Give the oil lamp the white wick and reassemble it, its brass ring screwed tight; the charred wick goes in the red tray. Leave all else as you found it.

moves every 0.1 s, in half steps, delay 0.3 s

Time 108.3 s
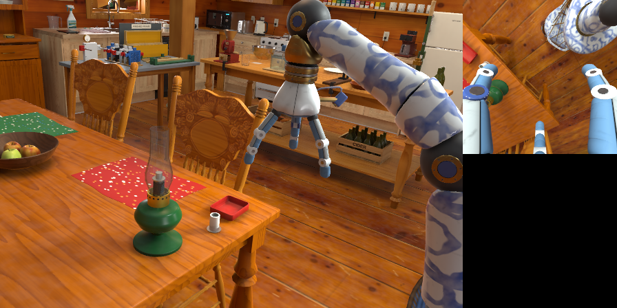C522 R534569431500600500474500403142t500418647i571541647m429541647e586548383

hold
R500496500
R500486500e500488500
R500474500e502472499
R500462500e502460499
R500454500e496458501
R500448500e492458502
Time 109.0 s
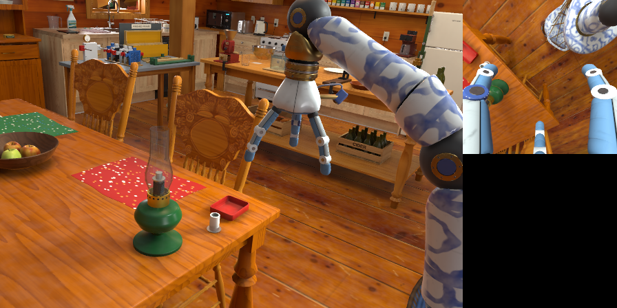C522 R534565431500600500474500403142t500418647i571541647m429541647e585546383

R500452500e495460504
R500456500e499460502
R500462500e502460499
R500460500e502458499
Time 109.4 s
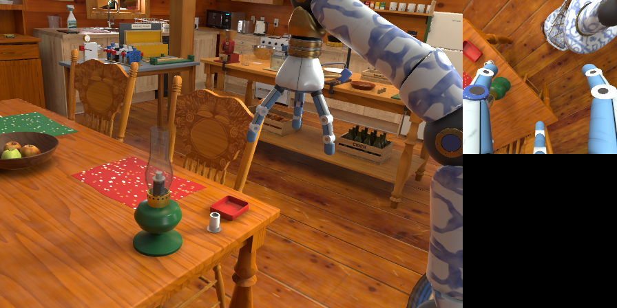C522 R534554431500600500474500403142t500418647i571541647m429541647e584537384

R500458500e500458500
R500458500e500458500
R500460500e502458499
R500460500e500460500
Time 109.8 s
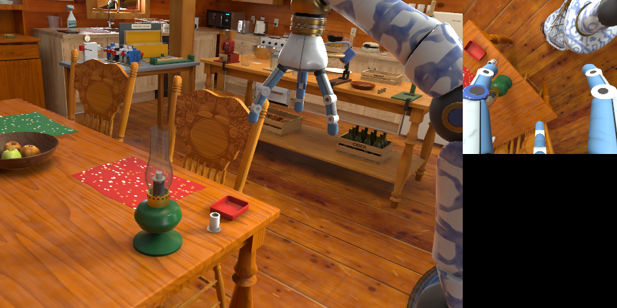C522 R534547430500600500474500403142t500418647i571541647m429541647e585528384

R500458500e498460501
R500462500e500460500
R500462500e502460499
R500464500e502460499
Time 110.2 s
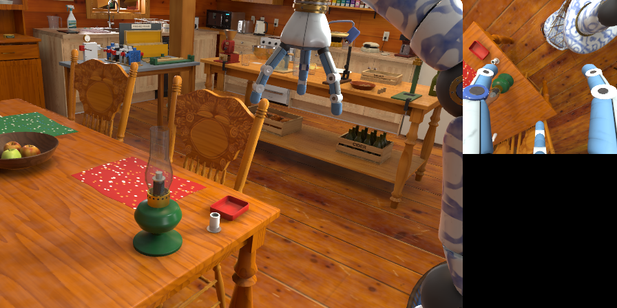C522 R534538430500600500474500403142t500418647i571541647m429541647e584519384

R500470500e507458496
R500484500e507470496
hold
hold
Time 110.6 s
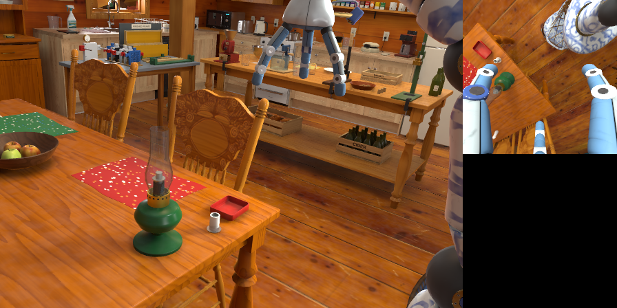C522 R534530430500600500474500403142t500418647i571541647m429541647e585510384

hold
hold
hold
R500498500 B504499498
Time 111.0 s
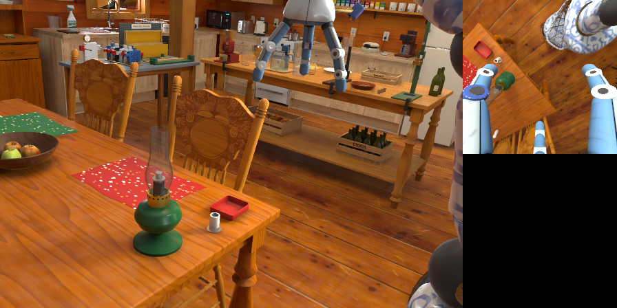C522 R534530430500600500474500403142t500418647i571541647m429541647e586508383

B510497494
B518494489
B526492485
B533490481
B537488479
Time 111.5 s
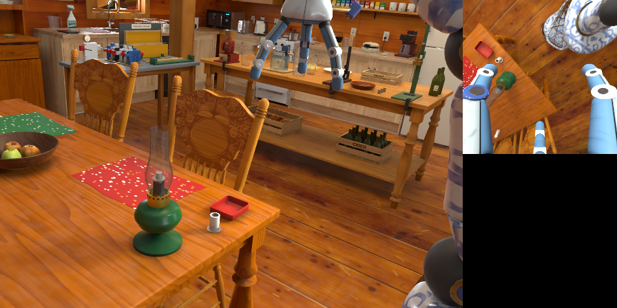C522 R531529434500600500473500404142t500418647i571541647m429541647e582508386

B541487476
B543486475
B545486474
B544486474
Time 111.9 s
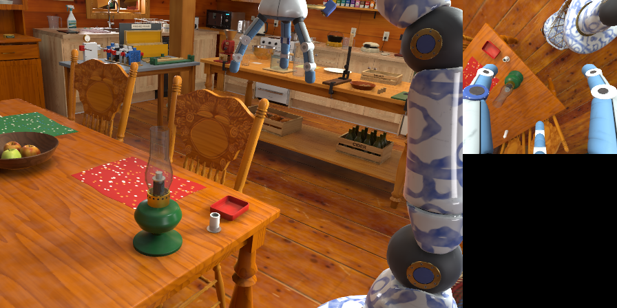C522 R522529448500600500467500406142t500418647i571541647m429541647e569508397

B542486475
B539487478
B534489481
B527492484
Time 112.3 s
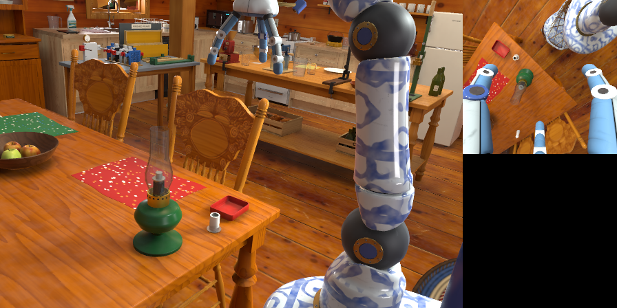C522 R511529466500600500459500409142t500418647i571541647m429541647e555508411

B521494487
B513496492
B505498497
hold
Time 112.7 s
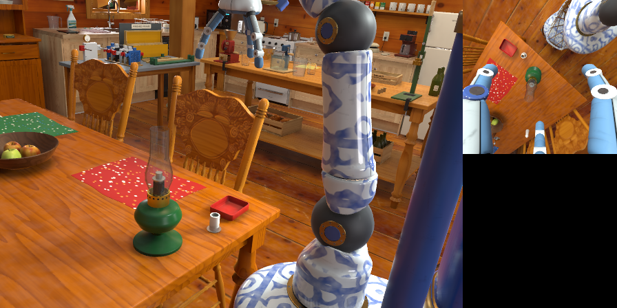C522 R505529478500600500455500411142t500418647i571541647m429541647e546508421

hold
hold
hold
hold
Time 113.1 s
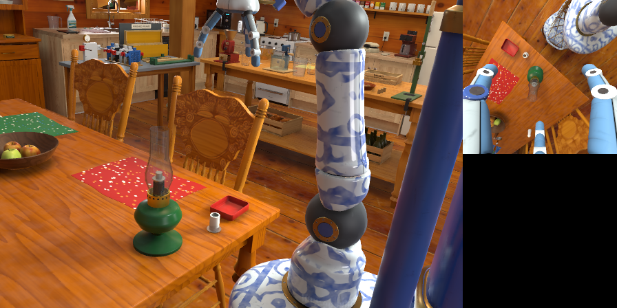C522 R505529479500600500454500411142t500418647i571541647m429541647e545508422

R482516503500514500500t500503500i498499500m502499500
R460534507500528500500t500508500i493496500m507496500
R438552509500538500500t500512500i490494500m510494500
R424564511500542500500t500510500i491495500m509495500
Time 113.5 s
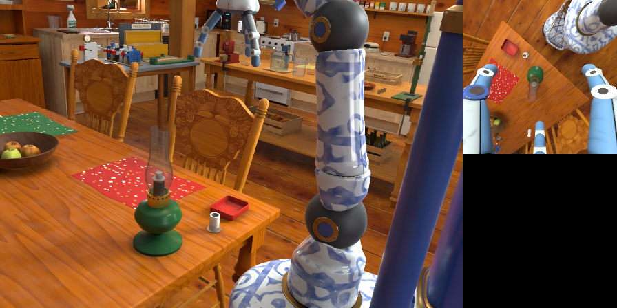C522 R503531480500600500451500413142t500419647i570541647m430541647e545509423

R416570511500546500500t500508500i491495500m509495500
R416568511501548502500t500506500i491495500m509495500
R416572513501550502500t500505500i491495500m509495500
R418572513501548502500t500506500i491495500m509495500
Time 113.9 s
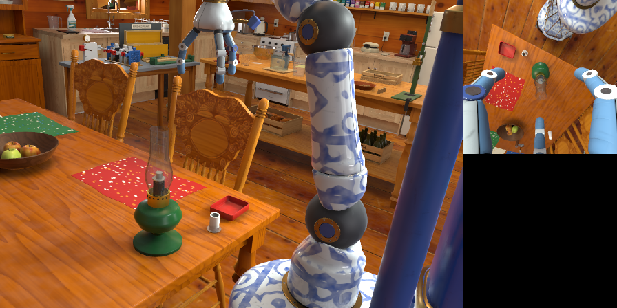C522 R488544482501600500427500432119t500432647i559534647m441534647e537510425

R422574512501546502500t500507500i491495500m509495500
R432572509501544502500t500507500i497498500m503498500
R448560508501540502500t500508500i496498500m504498500
R466542505501532502500t500504500i500500499m500500499
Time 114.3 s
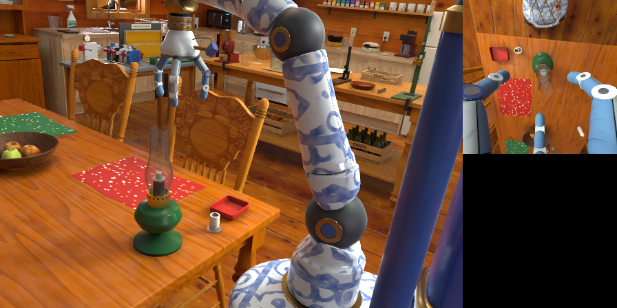C522 R470560485501600500407500463097t500440647i547528647m453528647e526514429

R484520502501518502500t500504500i488493499m512493499
Rt500498500i499499500m501499500
Rt500503499
R502498501500500500500i504502500m496502500
